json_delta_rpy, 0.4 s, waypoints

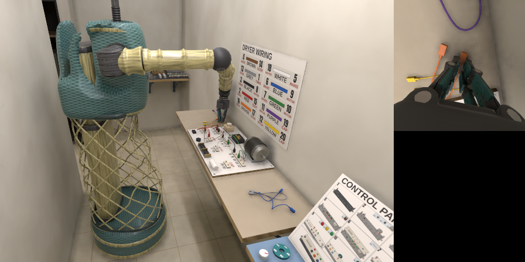R 672 211 870, -4 -10 -99, 91 -41 0, 11. Base. Camera 442 -1426 1589, 3 89 -45, 100 -2 3

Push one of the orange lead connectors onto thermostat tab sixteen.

{"arm": {"position": {"x": 0.4, "y": -0.1, "z": 1.0}, "rotation": {"roll": -0.1, "pitch": -0.1, "yaw": -0.2}, "grip": 0.24}, "base": {"forward": -0.1, "left": 0.0, "turn_left": 0.0}}
